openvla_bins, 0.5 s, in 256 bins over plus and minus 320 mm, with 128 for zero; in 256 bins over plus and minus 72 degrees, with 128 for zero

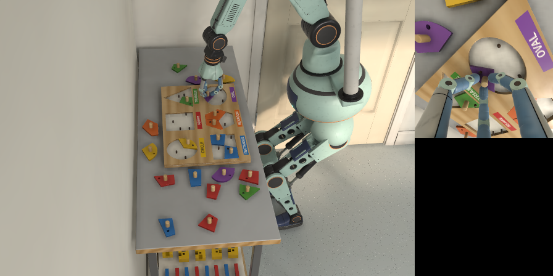R 0 -184 1936, -11 71 70, 43 67 -61, 19, tips 0 -18 147, 16 9 147, -15 8 147. Base. Camera 1952, 1 -74 -67

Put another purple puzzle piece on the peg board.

128 118 121 128 129 129 52 128 126 128 130 129 128 127 129 128 128 128 128
